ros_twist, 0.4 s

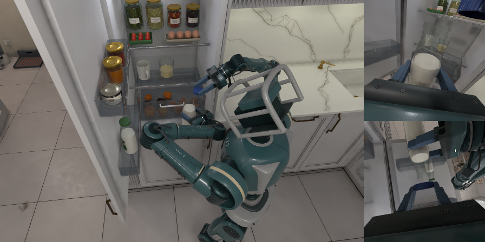R 371 -92 468, 47 73 -49, -84 54 0, 47. L 393 -51 341, 95 -26 -18, -27 -96 -1, 65. Camera -93 624 1145, 43 -54 -72, -78 -62 0

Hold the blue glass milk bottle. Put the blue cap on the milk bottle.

right_twist: {linear: {x: 0.002, y: 0.003, z: -0.001}, angular: {x: 0.00, y: 0.00, z: 0.00}}
right_gripper: {position: 0.037}
left_twist: {linear: {x: 0.001, y: 0.000, z: -0.001}, angular: {x: -0.01, y: -0.01, z: -0.02}}
left_gripper: {position: 0.055}
